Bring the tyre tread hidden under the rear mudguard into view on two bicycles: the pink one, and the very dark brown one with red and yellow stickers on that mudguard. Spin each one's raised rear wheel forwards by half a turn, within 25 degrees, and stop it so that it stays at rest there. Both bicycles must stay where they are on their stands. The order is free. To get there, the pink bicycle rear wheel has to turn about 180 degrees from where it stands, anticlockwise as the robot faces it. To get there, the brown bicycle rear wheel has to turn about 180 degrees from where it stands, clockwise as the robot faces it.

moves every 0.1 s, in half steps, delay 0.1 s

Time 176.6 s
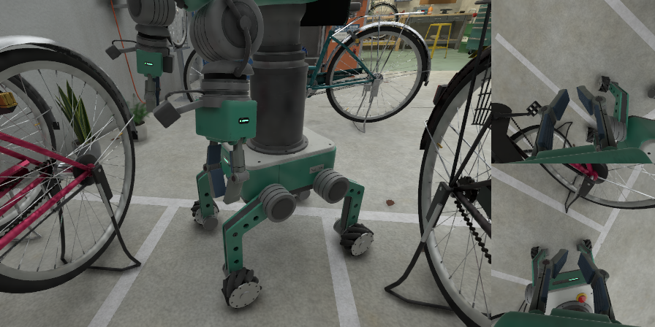C528 R442542411475596510498489599007e417428450 L492554327494596474425513564004e467422338

R504526588505532521500 L518520512481468511500
R504526588505530521500 L520520510480466510500
R504526588505530521500 L520520510480466510500
R503526589505530521500 L518520512480466510500
R503526589505532521500 L518518512480468510500
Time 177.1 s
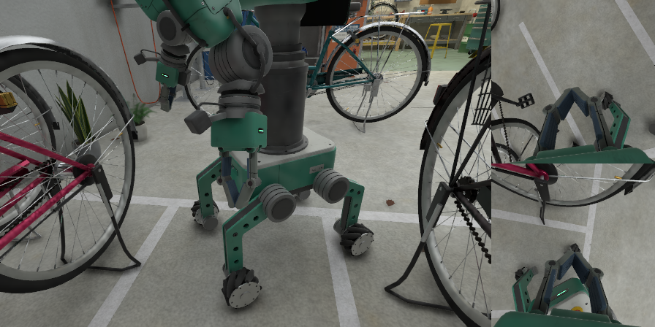C528 R442549434462590522527488596000e418433446 L497560329496590456408514537000e461436346

R504526588505532521500 L517520510480468510500e491550501
R504526588505530521500 L519520509480466510500e499552481
R504526588505530521500 L519520509483466510500e500552493
R504526588505530521500 L520518510483468510500e495548511
R504526588505530521500 L518518512480468510500
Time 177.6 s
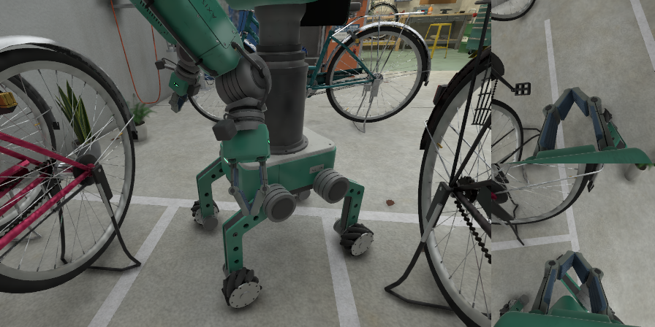C528 R443556454455582536551491585000e418442444 L501565331503582443401510509000e460447345

R506526590505530521500 L520520510480466510500
R506526590504530522500 L520520510480466510500
R505522578504526519500 L517516510483470507500
R503518559503522515500 L514512509487478507500
R503510535501514509500 L509506506492486503500
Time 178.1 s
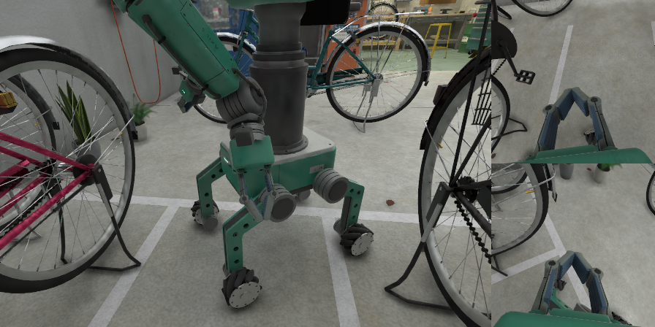C528 R444562475452572550571499570000e417457446 L506570334515572432402502480000e459458349

R502502516 L504502502497494502500
hold
hold
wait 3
R503496500 L501496502
L501494502
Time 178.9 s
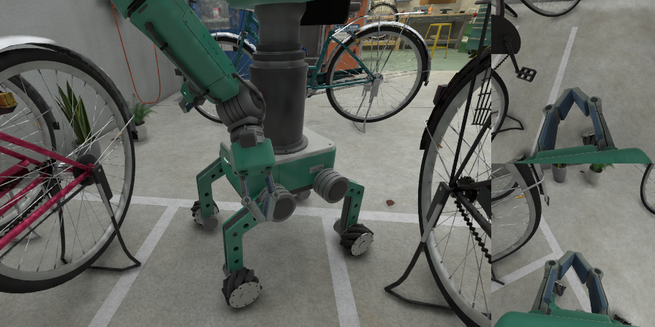C528 R444563478452571552574500567000e416460447 L507571334517571432403500476000e459461349

hold
hold
hold
B499499503
B498498510
B496496520
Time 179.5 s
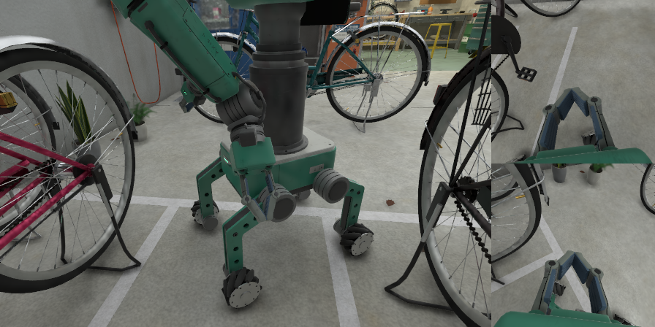C528 R444563478452571552574500567000e416460446 L507571334517571432403500475000e460460349

B494493531
B491490541
B489488550
B487487558
B486485566
